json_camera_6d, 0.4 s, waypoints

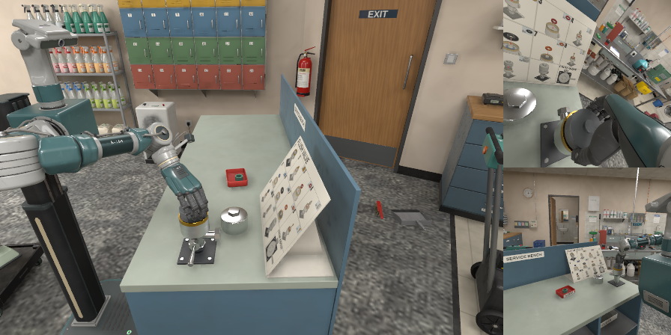R -172 117 819, 1 88 47, 78 29 -56, 74, tips 15 4 124, 21 93 126, 4 92 126, -12 86 122, -27 86 110. Base. Camera 648, -1 -89 -46
{"arm": {"position": [-0.172, 0.117, 0.819], "rotation": [0.632, -0.368, 0.682, 0.775, 0.289, -0.562], "gripper": 0.074, "thumb": [0.015, 0.004, 0.124], "index": [0.021, 0.093, 0.126], "middle": [0.004, 0.092, 0.126], "ring": [-0.012, 0.086, 0.122], "little": [-0.027, 0.086, 0.110]}, "base": [0.000, 0.000, 0.000]}

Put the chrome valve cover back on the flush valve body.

{"arm": {"position": [-0.172, 0.117, 0.819], "rotation": [0.632, -0.369, 0.682, 0.775, 0.290, -0.562], "gripper": 0.091, "thumb": [0.015, -0.006, 0.124], "index": [0.021, 0.101, 0.126], "middle": [0.004, 0.100, 0.126], "ring": [-0.012, 0.101, 0.122], "little": [-0.027, 0.098, 0.106]}, "base": [0.000, 0.000, 0.000]}
